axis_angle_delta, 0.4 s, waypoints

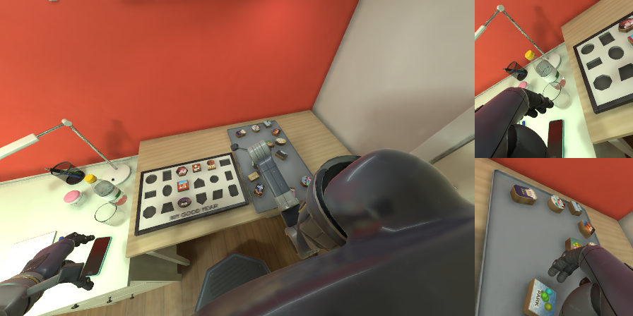R 456 -363 47, 2 -2 -100, 68 -73 3, 58, tips 15 11 125, 24 84 126, 6 83 125, -10 40 66, -22 39 59. L 330 273 186, 0 -1 -100, -100 0 0, 96, tips 15 12 123, 21 -106 124, 4 -106 125, -13 -107 122, -28 -104 102. Base. Head -31 52. Camera 97 -38 673, 53 -31 -79, -51 -86 0

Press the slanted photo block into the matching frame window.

right position: 0.0 0.1 -0.6; gripper: 5.6; thumb: 0.0 0.2 0.0; index: 0.0 -0.3 0.0; middle: 0.0 -0.3 0.0; ring: 0.0 0.0 0.0; little: 0.0 0.0 0.0
left position: 0.0 0.0 0.0
base: 0.0 0.0 0.0
